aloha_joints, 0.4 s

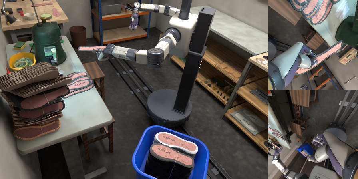R joints 78 49 -76 84 -46 79 -86, 529 -112 920, -40 92 2, 12 7 -99, 47, tips 15 15 125, 21 78 125, 4 78 125, -12 79 121, -27 80 110. L joints 48 101 -58 107 -49 34 -60, 526 440 920, 77 -64 -1, -11 -14 98, 0, tips 16 -37 125, 21 -52 126, 4 -50 126, -12 -47 121, -27 -49 109. Torso joints 542. Base. Camera -265 1539 1706, 30 -70 -65, -89 -45 6
[0.832, 1.760, -1.006, 1.867, -0.858, 0.588, -1.044, 0.00, 0.016, -0.037, 0.125, 0.021, -0.052, 0.126, 0.004, -0.050, 0.126, -0.012, -0.047, 0.121, -0.027, -0.049, 0.109, 1.364, 0.849, -1.327, 1.467, -0.799, 1.382, -1.509, 0.49, 0.015, 0.015, 0.125, 0.021, 0.078, 0.125, 0.004, 0.078, 0.125, -0.012, 0.079, 0.121, -0.027, 0.080, 0.110, 0.542, 0.000, 0.000, 0.000]

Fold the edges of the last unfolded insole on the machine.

[0.841, 1.631, -0.936, 1.984, -0.899, 0.734, -1.110, 0.00, 0.016, -0.054, 0.119, 0.020, -0.040, 0.121, 0.005, -0.047, 0.124, -0.012, -0.045, 0.121, -0.028, -0.048, 0.109, 1.363, 0.854, -1.326, 1.477, -0.799, 1.379, -1.506, 0.49, 0.015, 0.015, 0.125, 0.021, 0.078, 0.125, 0.004, 0.078, 0.125, -0.012, 0.079, 0.121, -0.028, 0.079, 0.109, 0.542, 0.000, 0.000, 0.000]
